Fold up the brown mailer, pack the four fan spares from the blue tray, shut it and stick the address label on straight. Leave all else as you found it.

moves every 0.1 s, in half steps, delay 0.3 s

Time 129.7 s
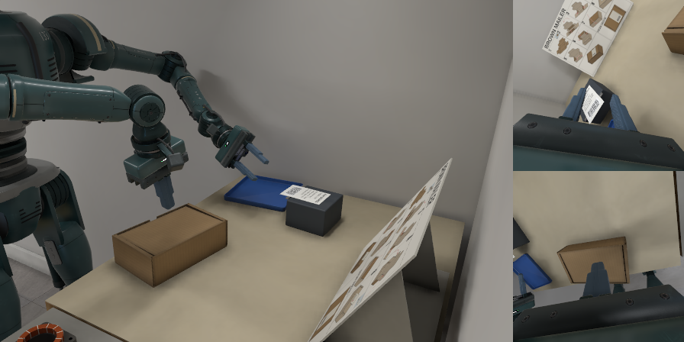C522 R456599450512597522438524425000e387533399 L504607521565538434449586499045e430556613

L558498529510520475500
L538498520507512485500
L514496508502504493500
hold
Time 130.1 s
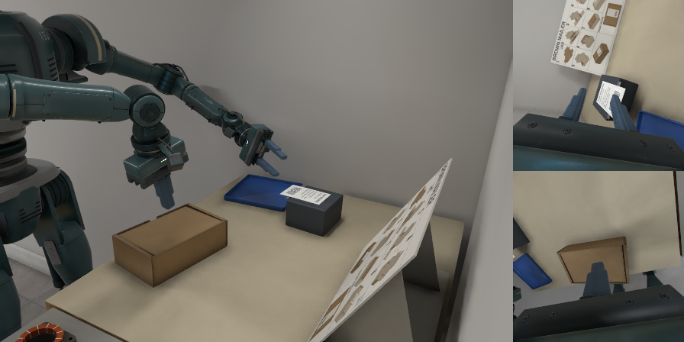C522 R456599450512597522438524425000e387533399 L519606527560531426471594515045e427569610

hold
hold
hold
hold
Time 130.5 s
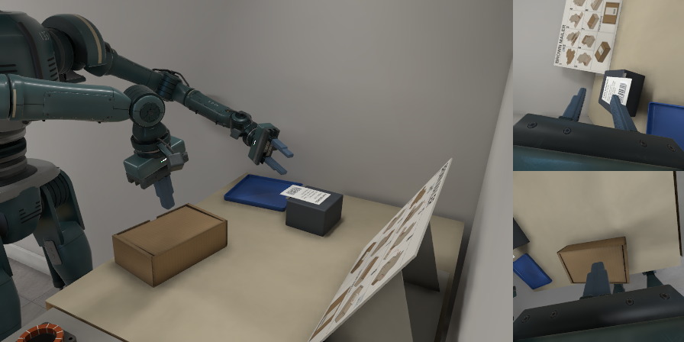C522 R456599450512597522438524425000e387533399 L520606529559529425474595517045e427570609

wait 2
L489532500
L482564498
L491572493500498500500
L508558488
L523534481
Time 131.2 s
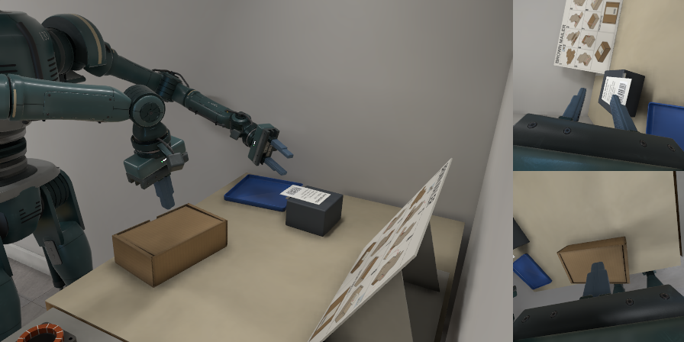C522 R456599450512597522438524425000e387533399 L520608528560529425474595517045e426572609

L531512480
L520500486
L507500495
hold
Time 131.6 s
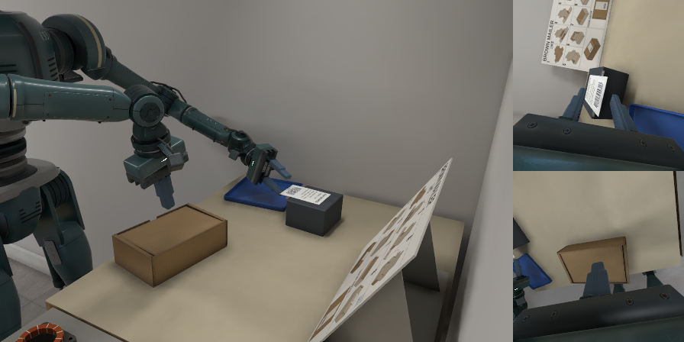C522 R456599450512597522438524425000e387533399 L521621526560529426474595516045e425581601

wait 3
L501500502
L501502502
hold
hold
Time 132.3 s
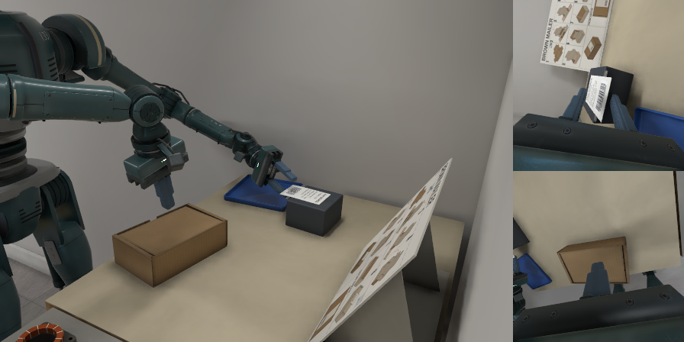C522 R456599450512597522438524425000e387533399 L523621524560529426474595517045e427582599

hold
L500500500500500500460
L500500500500500500460
L500500500500500500460
hold
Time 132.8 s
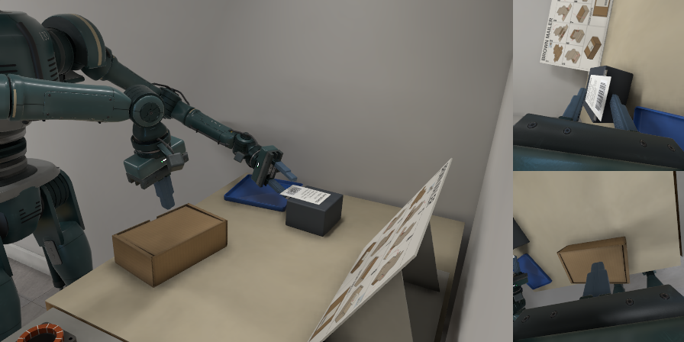C522 R456599450512597522438524425000e387533399 L523621524560529426474595517045e427582598

hold
hold
hold
hold
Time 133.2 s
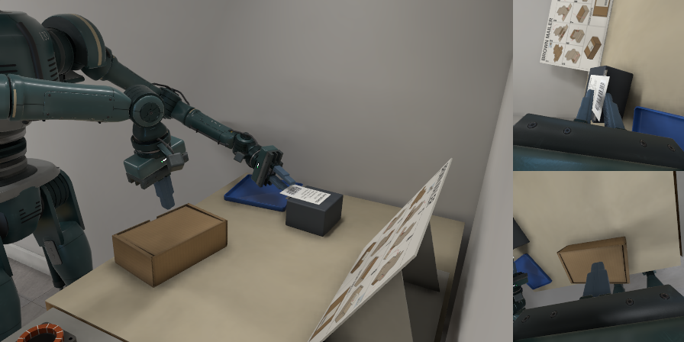C522 R456599450512597522438524425000e387533399 L523621524560529426474595516014e427582598

L500488500497500497500
L500466500491500488500
L495452498487500482500
L490452495484500474500
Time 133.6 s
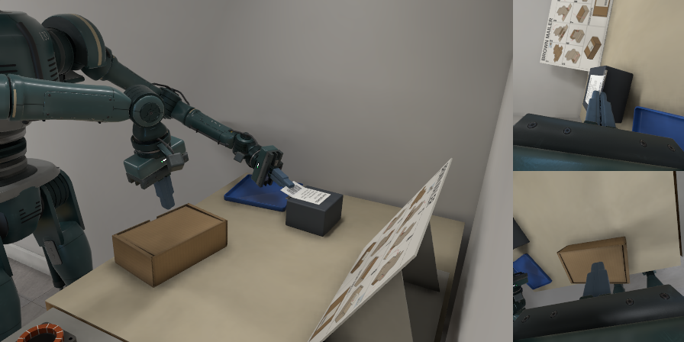C522 R456599450512597522438524425000e387533399 L523621524560529426474595517000e427582598

L473466485484502476500
L443484468490502485500
L423494454495504491500
L416498448496504495500
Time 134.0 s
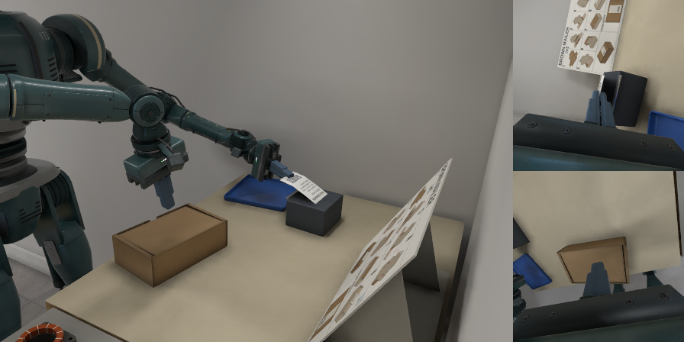C522 R456599450512597522438524425000e387533399 L522612524563515424487599508000e422587598

L416500448497504497500
L414502447499504498500
L414502449499504498500
L416500448499506498500
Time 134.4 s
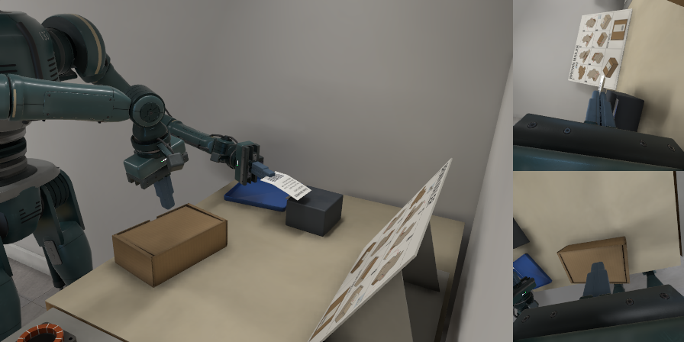C522 R456599450512597522438524425000e387533399 L508610515562505422495600503000e412594599

L416500448497506499500
L416502446497504499500
L416502448499504498500
L414500449499506498500
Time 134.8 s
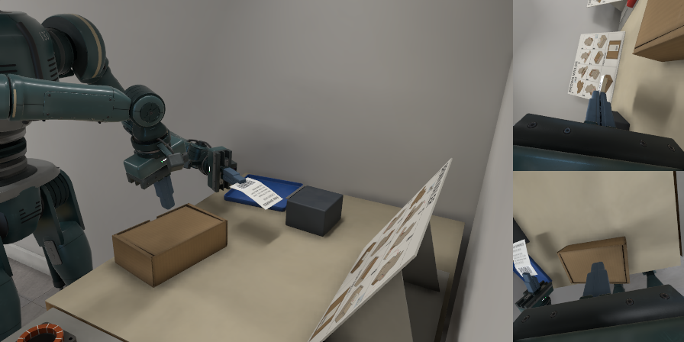C522 R456599450512597522438524425000e387533399 L489610504559504420497600503000e403598600

L414502449499506498500
L416502448499504498500
L416502448497504499500
L414502447497504499500
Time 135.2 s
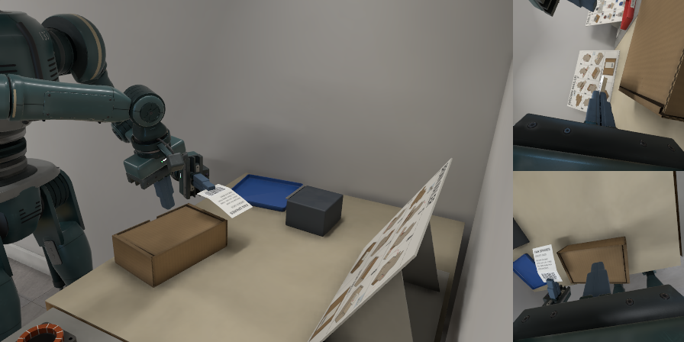C522 R456599450512597522438524425000e387533399 L468610491556502417498600502000e393604597

L420506451500504500500
L436516460506504504500
L458518473507504506500
L483510489
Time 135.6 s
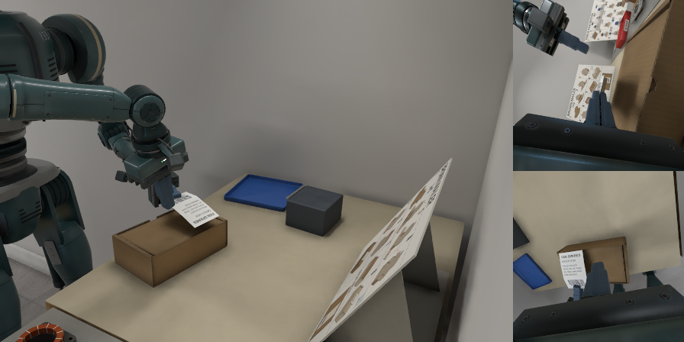C522 R456599450512597522438524425000e387533399 L451610481554501416499600500000e384607592

hold
hold
hold
R503530525 L499512498506500511500e544488515
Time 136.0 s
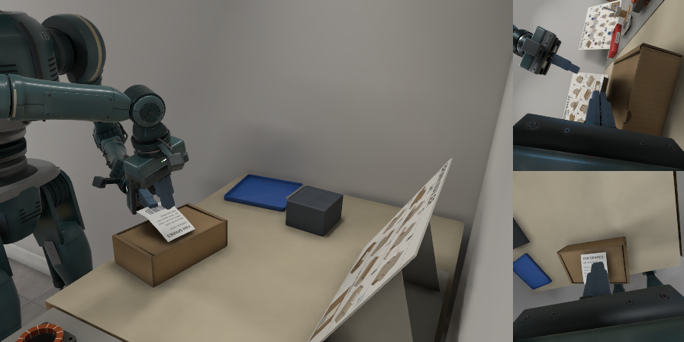C522 R456599450512597522438524425000e387533399 L442613475553505415496600504000e382608590

R507560547 L497524497513500518500
R508572555 L498530501519500521500
R507568547 L496528501518500519500
R504564528 L496518500511500511500
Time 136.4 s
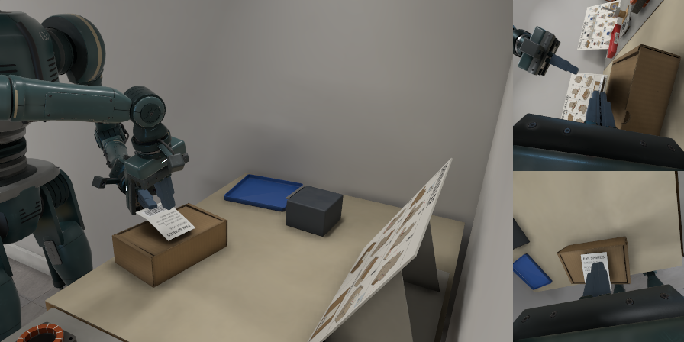C522 R456601452512597522438525425000e388534400 L441614475552508415493600505000e386607591

R502556510
R500542500 L500500500501500502500
R498530501
R500514500
